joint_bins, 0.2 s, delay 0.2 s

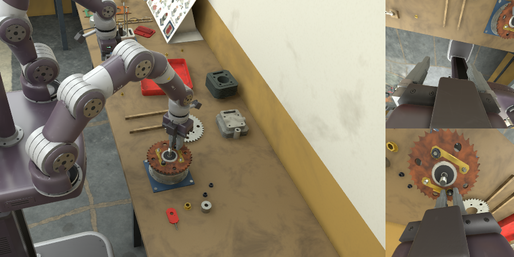R joints -24 38 23 84 0 35 166, 461 -12 112, 0 0 -100, -61 79 0, 18. L joints 8 -19 21 128 0 50 -8, 279 220 307, 1 0 -100, 0 -100 0, 94. Torso joints 796. Base. Camera 87 -997 1199, 29 66 -69, 94 -32 9

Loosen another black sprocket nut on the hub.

128 128 128 128 128 128 128 49 128 128 128 128 128 128 128 255 128 128 128 128
